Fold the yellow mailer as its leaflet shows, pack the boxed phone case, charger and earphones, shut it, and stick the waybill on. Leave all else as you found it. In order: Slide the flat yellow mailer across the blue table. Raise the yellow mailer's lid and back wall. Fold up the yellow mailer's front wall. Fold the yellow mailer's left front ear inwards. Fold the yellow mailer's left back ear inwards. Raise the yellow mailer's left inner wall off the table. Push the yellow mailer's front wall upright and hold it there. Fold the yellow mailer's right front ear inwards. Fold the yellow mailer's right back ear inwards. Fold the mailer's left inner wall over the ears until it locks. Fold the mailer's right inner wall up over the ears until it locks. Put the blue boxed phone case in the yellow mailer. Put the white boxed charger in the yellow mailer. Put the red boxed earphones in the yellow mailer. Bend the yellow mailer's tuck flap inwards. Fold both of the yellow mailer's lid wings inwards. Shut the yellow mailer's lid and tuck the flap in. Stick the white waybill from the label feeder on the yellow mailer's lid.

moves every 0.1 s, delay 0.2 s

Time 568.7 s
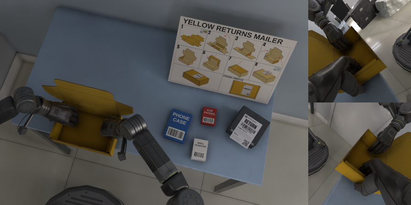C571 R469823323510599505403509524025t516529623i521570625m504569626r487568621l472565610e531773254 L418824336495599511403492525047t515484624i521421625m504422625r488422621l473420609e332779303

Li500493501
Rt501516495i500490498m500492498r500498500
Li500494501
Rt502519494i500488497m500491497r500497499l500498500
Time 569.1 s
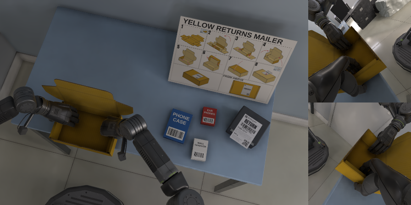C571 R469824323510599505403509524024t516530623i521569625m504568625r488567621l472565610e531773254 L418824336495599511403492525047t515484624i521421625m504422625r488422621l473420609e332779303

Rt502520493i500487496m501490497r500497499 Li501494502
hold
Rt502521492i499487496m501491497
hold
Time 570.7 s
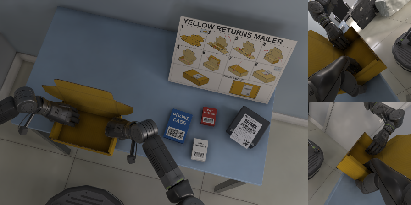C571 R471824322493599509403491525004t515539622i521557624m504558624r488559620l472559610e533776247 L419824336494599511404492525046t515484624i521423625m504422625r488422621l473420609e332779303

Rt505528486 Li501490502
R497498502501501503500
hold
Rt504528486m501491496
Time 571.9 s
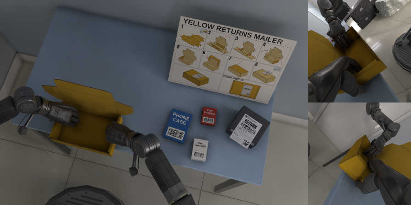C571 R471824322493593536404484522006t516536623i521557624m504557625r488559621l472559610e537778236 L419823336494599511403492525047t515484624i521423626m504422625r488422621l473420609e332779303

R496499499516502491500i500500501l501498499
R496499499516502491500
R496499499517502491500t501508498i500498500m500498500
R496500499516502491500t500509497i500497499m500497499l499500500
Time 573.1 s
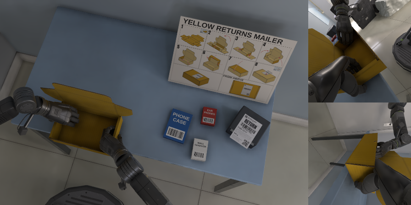C571 R470823321517570569403499525006t515534624i521555624m504555624r488559621l472557609e535784226 L418823336494599511403492525047t515484624i521422625m504422625r488422621l473420609e332779303

R500507500t501507498m500499500 Lt500504500i502486501m500496500r500495500l500496500
R500502500t500502500m500499500 L499509500t500505500i502484501m500495500
R499501500t500499500i500501500m500501500r500501500l500501500 L499505500i502483500l500496500
R499500500t499499500i500502500m500502500r500502500l500502500 L499498499i501483500
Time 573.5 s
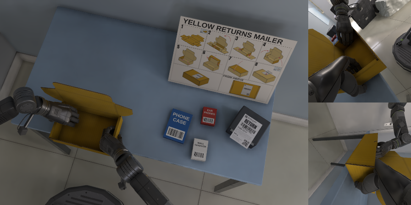C571 R470823321517571568403500525006t515534624i521555624m504555624r488559621l472556609e535784226 L418824336494599511403492525048t515485624i521422625m504422625r488421621l473419609e332779303

R500493500t499498499i500503500m500503499r500503500l500503500 L500484498i501484499
R500483500503500499500t499498499i500503500m500503500r500503500l500503500 L500468498
R500469500498503501500t500494500i500508501m500510501r500507500l500507500 L498462495502495501500i499507500
R499459498491505503500t500489500i500515501m500515501r500511501l500513500 L496466490504491500500i499512500
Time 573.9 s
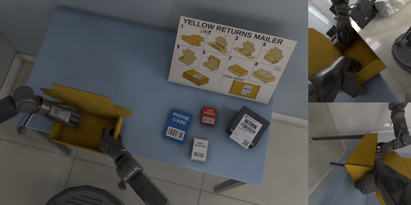C571 R470822321518570570403500525010t515531624i521557624m504557624r488560621l472558609e535784225 L418821336493599511404490525062t515489624i522406625m504417625r488417621l473415609e332778303

R498455497488506504500t500486501i500518502m500515501r500512501l500518500 L495468488505489499500
R501458495487505503500t500490500m500512500r500511500l499515500 L494470489504488499500i499506500
R516470489489503503500m500507500r500507500l500509500 L487479494502485499500
R533484483491501503500 L479489499501483497500
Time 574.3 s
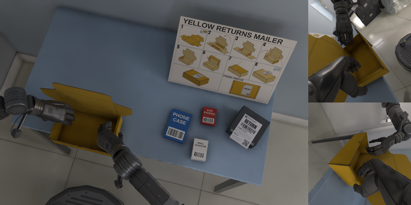C571 R470807321519577561405499531034t515522624i521571625m504570625r487571622l472571609e537780231 L417806333492598515402490514058t515489624i522415625m504417625r488417621l473415609e328774305

R543493482492501503500 L475494501500482497500
R545495485492500503500 L475494503499482496500
R546498489492500502500 L475495504499482496500
R547500493491500502500 L474496505499482497500
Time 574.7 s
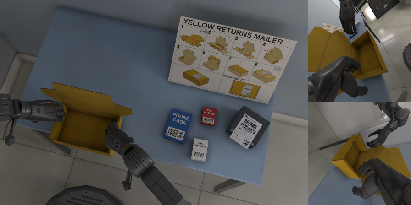C571 R481799314517586548406500534046t515516624i521577626m504577625r487578622l472580609e544768226 L409800332491598515401493490057t515489624i521417625m504417625r488417621l473415609e319771300

R548500499489500504500 L474496507500482497500
R548498507487501505500 L475496507500483497500
R545499517486501504500 L475497508499483497500
R541501525486500504500 L475498510499482496500
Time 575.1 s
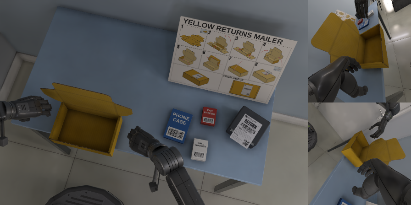C571 R501799311513592537406500533046t515516624i521577626m504577625r487578622l472580609e549758217 L399798334493599512407498463057t515489624i521417625m504417625r488417621l473415609e309769294

R538503532486500505500 L475499511500481496500
R535505536486500504500 L476499512500482497500
R529510535486500503500 L479500512499484497500
R524514533487500503500 L481501513499484497500
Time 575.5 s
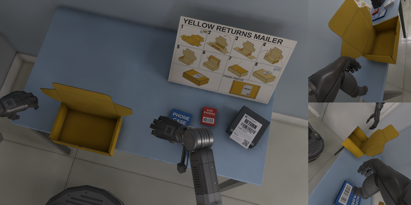C571 R520799319505598517406499534046t515516624i521577626m504577625r487578622l472580609e546761231 L388797338496599510420502440057t515489624i521417625m504417625r488417621l473415609e301766287

R515511522491500502500 L482502514500484497500
R506505509 L482503515500483497500
L482503517500482497500
R500499499 L484504519500482497500
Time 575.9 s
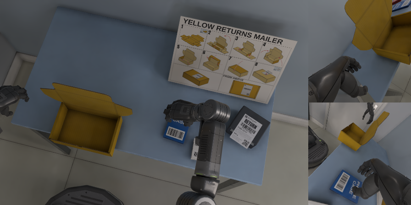C571 R530804332499600500406499533046t515516624i521577626m504577625r487578622l472580609e537762253 L380798344498600508437505422057t515489624i521417625m504417625r488417621l473415609e298764283

L490504514500487498500
L496502507500494499500
L499500501
hold
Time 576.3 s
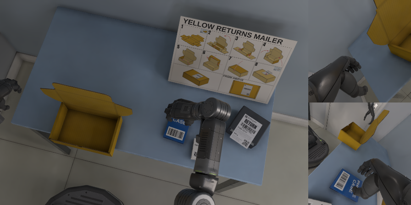C571 R530804332500600499406500533046t515516624i521577626m504577625r487578622l472580609e537761254 L374799352501600507458507410057t515489624i521417625m504417625r488417621l473415609e298766283

hold
hold
R500499499
R500499498 L499499498
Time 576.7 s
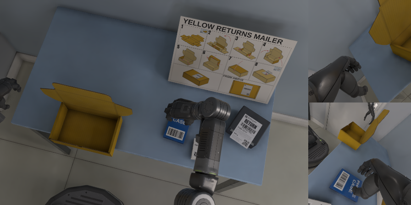C571 R530804332500600499406500533046t515516624i521577626m504577625r487578622l472580609e537761254 L374800352501600507459507409057t515489624i521417625m504417625r488417621l473415609e298766283

R499498497 L499498497
L499498497
L499499498
hold
hold
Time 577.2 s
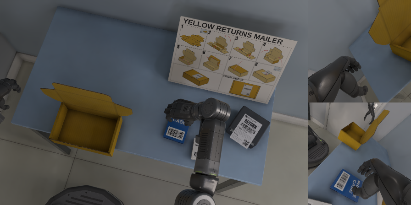C571 R530804332500600499406500534046t515516624i521577626m504577625r487578622l472580609e537762253 L373799351501600507459507409057t515489624i521417625m504417625r488417621l473415609e298765282

R500513499t500494500i500506499m500506500r500506500l500505500
R500534499t500489500i500511499m500511500r500511500l501508500
R500544499t500484500i500516500m500516500r500516500l501511499
R499540499t500482500i500517500m500517500r500517500l500512497
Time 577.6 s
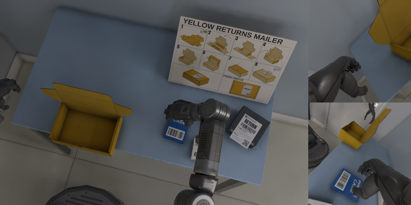C571 R530806332500600499406500533048t515515624i521578626m504578625r487579622l472581609e537762254 L373800351501600507459507409057t515489624i521417625m504417625r488417621l473415609e298765282

R500529499t500482499i500517499m500518500r500518500l499515494
R500519499t501487499i500512499m500513500l499512494e497504502
R500508499i500507499r500507500
hold
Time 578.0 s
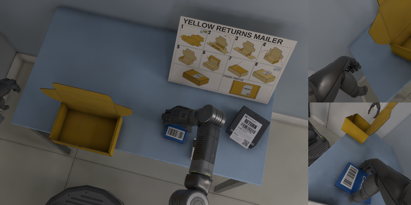C571 R530824332500600499406500533094t515492624i521601625m504601625r487602622l473598605e533769255 L373800352501600507459507409057t515489624i521417625m504417625r488417621l473415609e298765282

Rm500502500r500501500l499504498
R499501499m500503500
Rt500503501m501500500l499501500
Rt499509501i500496501m500495500r500495500l500496502
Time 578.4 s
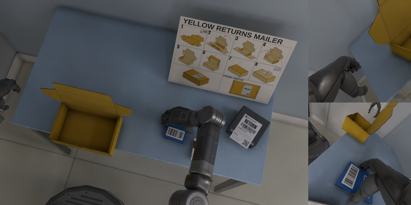C571 R530825332499600500406500534096t516488623i521606624m504605625r487607622l473602603e533768255 L373799351501600507459507409057t515489624i521417625m504417625r488417621l473415609e298765282

Rl500497502
Ri500495501m500494500
Rt500505500i500494500m500494501r500496500l500499500
Rt500505500m500493501r500496500l500498501
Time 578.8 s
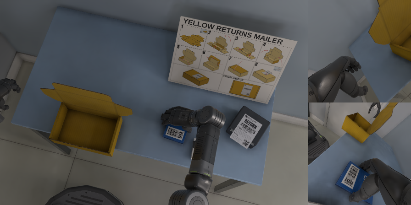C571 R530825332499600500406499534093t515495624i521602625m504604625r487603622l472601604e533769255 L373800351501600507459507409057t515489624i521417625m504417625r488417621l473415609e298765282

Rt500506500i500496500m500493501
Rt500501500i501500500r500496500l500501500
Rm500494500r500496500l500499500
Rm500494500r500501500l500498501
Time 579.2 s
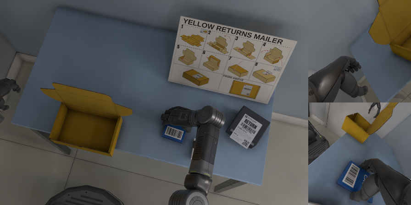C571 R530825332499600500406499533084t515500624i521597625m504600625r487598622l472599605e533769255 L373800351501600507459507409057t515489624i521417625m504417625r488417621l473415609e298765282

hold
Ri499500500m500493501
Rl500499501
Rm500498501l500498501
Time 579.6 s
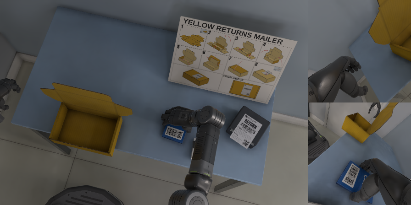C571 R530825332499600500406499533084t515499624i521598625m504597624r487598622l472598606e533769255 L373800351501600507459507409057t515489624i521417625m504417625r488417621l473415609e298765282

Rt500509501i500496501m500498501l500495502
Rt500516501i500492501m500496500r500499500
Rt501521500i500490501m500494500
Rt501519500i500490501m500493500
Ri500490501r500499500
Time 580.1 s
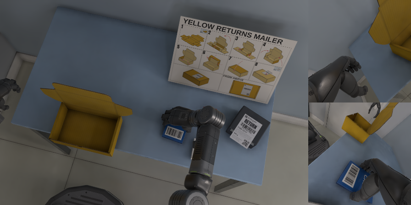C571 R530825332499600500406499533081t515501624i521596625m504597625r487598622l472593608e533769255 L373800351501600507459507409057t515489624i521417625m504417625r488417621l473415609e298765282

Ri500489501m500492500
Rr500498500
hold
R501492499
R501478499
R500460500
R499448499
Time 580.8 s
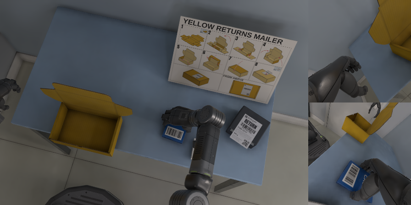C571 R530823332500600499406500533079t516502625i521596625m504596625r487597622l472593608e533768255 L373800352501600507459507409057t515489624i521417625m504417625r488417621l473415609e298765282

R497452495500505500500
R493465488500513500500
R489478482500519500500e519496464
R485486478499520500500e518495459
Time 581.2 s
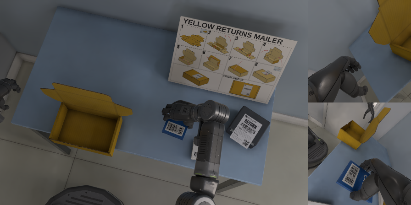C571 R530804331500600499408500539079t516502625i521596625m504596625r487597622l472593608e538763252 L373800351501600507459507409057t515489624i521417625m504417625r488417621l473415609e298765282

R482491476500520501500
R480494476500520501500t499518500r500498500
R479495477500520500500
R477496478500519500500
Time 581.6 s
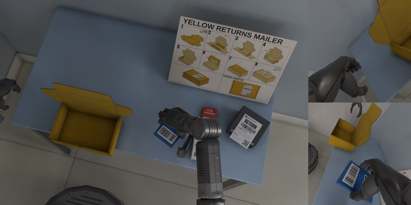C571 R523799322500600499423501564079t516502625i521596625m504596625r487597622l472593608e545761235 L373800351501600507459507409057t515489624i521417625m504417625r488417621l473415609e298765282

R476497479500519501500
R475498480500519501500
R474499482500520501500
R473499485500520501500
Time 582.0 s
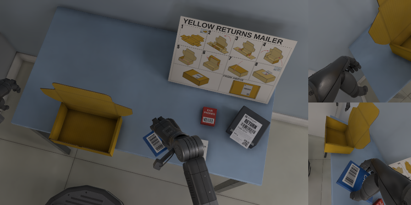C571 R513798313500600499444501583079t515502624i521596625m504596625r487597622l472593608e549756221 L373800351501600507459507409057t515489624i521417625m504417625r488417621l473415609e298765282

R471500490499519501500
R470501495499520500500
R465501501500517500500
R459499507500513500500
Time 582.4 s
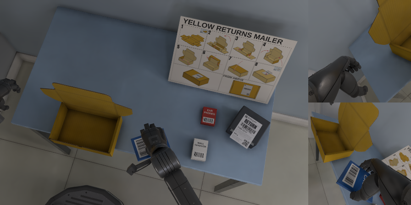C571 R503798307499600499467500594079t515502624i521596625m504596625r487597622l472593608e550755217 L373799351501600507459507409057t515489624i521417625m504417625r488417621l473415609e298765282

R454498511500511500500
R453498512500510500500
R452499512500510500500
R454499512500510500500e467522550
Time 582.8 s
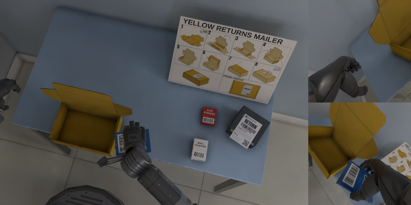C571 R484798310499600500489500599079t515502624i521596625m504596625r487597622l472593608e544766231 L373799351501600507459507409057t515489624i521417625m504417625r488417621l473415609e298765282

R454500512500510500500e463517548
R454501512500509500500e459516545
R454501512500509500500e456514541
R455503512500510500500e453512538
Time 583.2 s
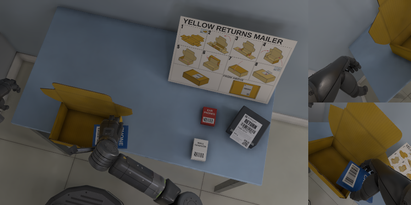C571 R464799316499600499504501600079t515502624i521596625m504596625r487597622l472593608e530776252 L373799351501600507459507409057t515489624i521417625m504417625r488417621l473415609e298765282

R458507514500510500500e455510531
R461515515500510500500e457510523
R473524512501507500500e471510510
R490533507
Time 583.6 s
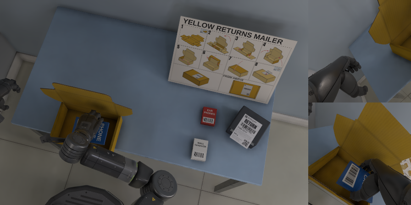C571 R445801322499600499519501598079t515502624i521596625m504596625r487597622l472593608e511782268 L373800351501600507459507409057t515489624i521417625m504417625r488417621l473415609e298765282

R501539503
R503539502
R502533501
R501522500
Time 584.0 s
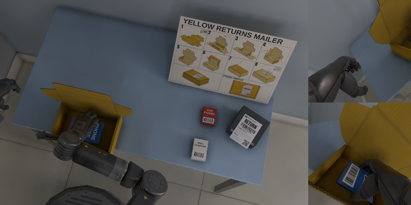C571 R440816326499600500523501597079t515502624i521596625m504596625r487597622l472593608e504787268 L373800351501600507459507409057t515489624i521417625m504417625r488417621l473415609e298765282

R500511499
hold
hold
hold
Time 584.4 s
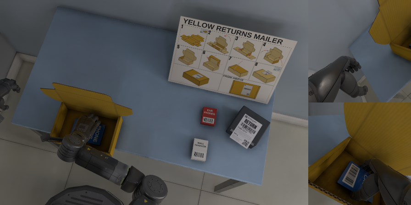C571 R440824326499600500523500597079t515502624i521596625m503596624r487597622l472593608e504790265 L373800351501600507459507409057t515489624i521417625m504417625r488417621l473415609e298765282

R501502499t500512500i499493501m501495500
Rt500504500i500498500m500499500r500499500
R501501499t500499500i500501500m500501500r500501500l500501500
R501496499t500499500i500502500m500502500r500502500l500502500
R501482499t500499500i500502500m500503500r500503500l500502499e500492508
R501466500t500499500i500502500m500503500r500503500l500502499e500487513
R500460499t500493500i500505500m500506500r500506500l500507497e498486515
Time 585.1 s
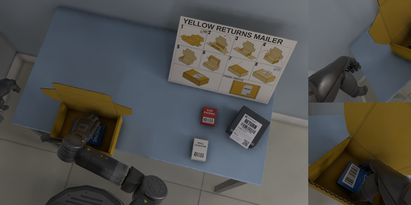C571 R440824326499600500523500597083t515499624i521597625m504597624r487597622l472594608e504790265 L373800351501600507459507409057t515489624i521417625m504417625r488417621l473415609e298765282

R500461497t500492500m500504501l499510495e497487514
R500467494i500502500r500502500
R502473491
R517480488
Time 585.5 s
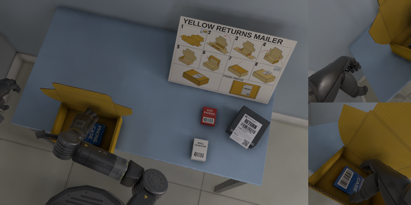C571 R440809326499600500523500597095t515493624i521603625m503603624r487603622l473598606e504785270 L373800351501600507459507409057t515489624i521417625m504417625r488417621l473415609e298765282

R535486486
R545491486
R546494487e539491474
R545495487
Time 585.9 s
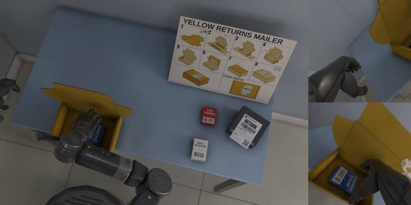C571 R447801321499600500523500597096t515491624i521602625m503603625r487603622l473599605e509783269 L373800352501600507459507409057t515489624i521417625m504417625r488417621l473415609e298765282

R546496487
R546498488
R546498488
R546499488
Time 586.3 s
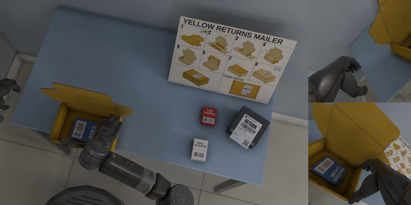C571 R464799317499600500523500597096t515491624i521602625m503603625r487603622l473599605e526779256 L373800351501600507459507409057t515489624i521417625m504417625r488417621l473415609e298765282

R546499488
R546500488
R546500489500499500500e526471456
R548499491
